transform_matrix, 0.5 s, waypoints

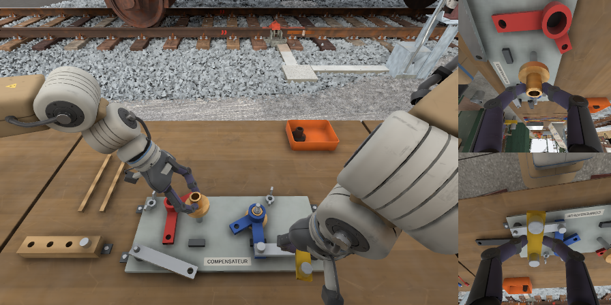R 261 -138 121, 21 -4 -98, 17 99 0, 20, tips 0 -18 145, 0 18 146. L 386 83 104, 0 -48 -87, 100 1 -1, 22, tips 0 18 145, 0 -20 146. Base. Head 0 45. Camera 102 1 540, 71 0 -71, 0 -100 0
right matrix: -0.964 0.167 0.206 0.261 0.162 0.986 -0.038 -0.138 -0.210 -0.003 -0.978 0.121; gripper: 0.020; thumb: 0.000 -0.018 0.145; index: 0.000 0.018 0.146
left matrix: -0.011 1.000 -0.003 0.386 0.875 0.008 -0.485 0.083 -0.484 -0.008 -0.875 0.104; gripper: 0.022; thumb: 0.000 0.018 0.145; index: 0.000 -0.020 0.146
base: 0.000 0.000 0.000
head: 0.002 0.784

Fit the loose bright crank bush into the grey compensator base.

right matrix: -0.964 0.167 0.206 0.261 0.163 0.986 -0.037 -0.139 -0.209 -0.002 -0.978 0.122; gripper: 0.005; thumb: 0.000 0.003 0.135; index: 0.000 -0.014 0.130
left matrix: -0.010 1.000 -0.001 0.384 0.875 0.009 -0.484 0.083 -0.484 -0.006 -0.875 0.086; gripper: 0.007; thumb: 0.000 -0.004 0.135; index: 0.000 0.012 0.130
